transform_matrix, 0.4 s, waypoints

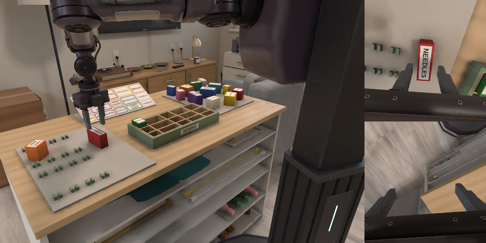R 393 -378 168, 0 0 -100, 0 100 0, 110. L 381 535 93, -1 0 -100, 51 -86 0, 45. Base. Camera -489 490 467, 87 -28 -41, -31 -95 0
right matrix: -1.000 0.003 -0.005 0.393 0.003 1.000 -0.002 -0.378 0.005 -0.002 -1.000 0.168; gripper: 0.110
left matrix: 0.857 0.515 -0.007 0.381 0.515 -0.857 -0.004 0.535 -0.008 0.000 -1.000 0.093; gripper: 0.045
base: 0.000 0.000 0.000

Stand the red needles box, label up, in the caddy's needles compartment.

right matrix: -1.000 0.003 -0.004 0.393 0.003 1.000 -0.001 -0.378 0.004 -0.001 -1.000 0.168
left matrix: 0.857 0.515 -0.007 0.381 0.515 -0.857 -0.004 0.536 -0.008 0.000 -1.000 0.058
